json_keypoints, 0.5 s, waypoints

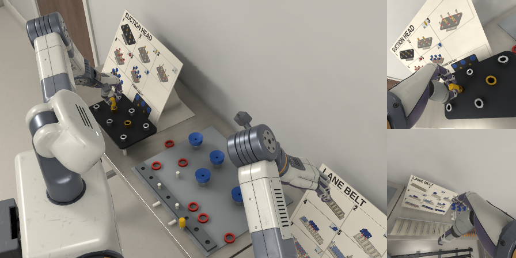R 500 -118 519, 0 0 -100, 100 0 0, 96, tips 15 -12 123, 21 106 124, 4 106 125, -13 107 122, -28 104 102. L 223 765 114, -2 4 -100, -83 -56 -1, 11, tips 16 -34 124, 24 -59 125, 6 -61 125, -10 -43 56, -22 -42 51. Base. Camera 122 -775 1445, 18 69 -70, 96 -28 -3
{"right": {"points": [499.7, -117.7, 638.7, 441.8, -117.8, 518.7, 557.8, -117.7, 518.7], "thumb": [15.0, -12.0, 123.1], "index": [21.1, 105.6, 124.2], "middle": [4.0, 106.3, 125.3], "ring": [-12.5, 106.7, 121.6], "little": [-28.1, 104.4, 102.2]}, "left": {"points": [224.8, 760.1, 233.8, 210.1, 756.0, 113.8, 235.6, 773.3, 114.0], "thumb": [15.6, -34.2, 124.0], "index": [24.1, -59.4, 124.8], "middle": [5.7, -60.7, 124.8], "ring": [-9.8, -42.7, 56.1], "little": [-21.9, -41.9, 50.7]}, "base": [0.0, 0.0, 0.000]}

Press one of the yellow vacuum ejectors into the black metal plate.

{"right": {"points": [500.2, -117.4, 638.3, 442.3, -117.5, 518.3, 558.3, -117.4, 518.3], "thumb": [14.9, -12.0, 123.1]}, "left": {"points": [224.9, 760.7, 222.8, 214.8, 759.8, 102.8, 231.3, 771.0, 103.0], "thumb": [16.3, -51.8, 118.0], "index": [21.6, -49.7, 121.3], "middle": [5.8, -51.3, 120.7], "ring": [-10.0, -42.6, 56.0], "little": [-21.6, -41.9, 50.5]}, "base": [-0.1, 0.3, 0.000]}
